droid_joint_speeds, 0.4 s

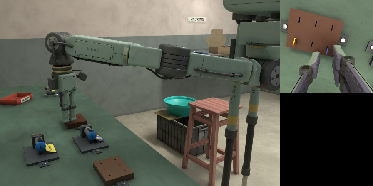R joints 21 100 90 42 83 98 121, 731 -464 867, -1 1 -100, 9 100 0, 22. Torso joints 583. Camera 1151 274 1158, -71 -66 -25, -68 73 0

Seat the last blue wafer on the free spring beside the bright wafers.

[0.01, 0.00, 0.04, -0.04, -0.10, 0.06, -2.10, 0.82, 0.000]
